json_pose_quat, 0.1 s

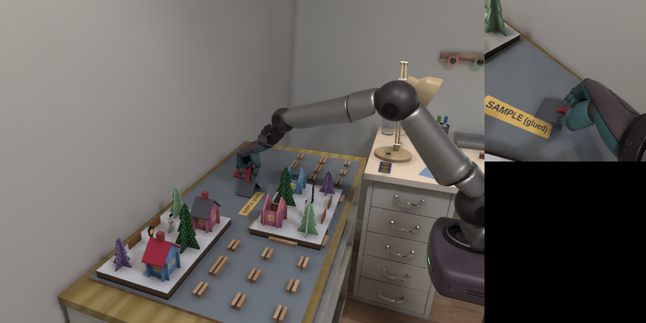R 728 -58 70, 0 0 -100, 100 -5 0, 9, tips 15 29 124, 15 63 125, 6 44 74, -10 40 66, -21 39 59. Base. Camera 282 1044 631, 36 -85 -39, -92 -39 0
{"arm": {"position": [0.728, -0.058, 0.070], "rotation": [0.001, 0.725, 0.689, 0.000], "gripper": 0.009, "thumb": [0.015, 0.029, 0.124], "index": [0.015, 0.063, 0.125], "middle": [0.006, 0.044, 0.074], "ring": [-0.010, 0.040, 0.066], "little": [-0.021, 0.039, 0.059]}, "base": [0.000, 0.000, 0.000]}

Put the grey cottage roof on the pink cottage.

{"arm": {"gripper": 0.003, "thumb": [0.015, 0.033, 0.124], "index": [0.016, 0.058, 0.125], "ring": [-0.010, 0.040, 0.065]}}
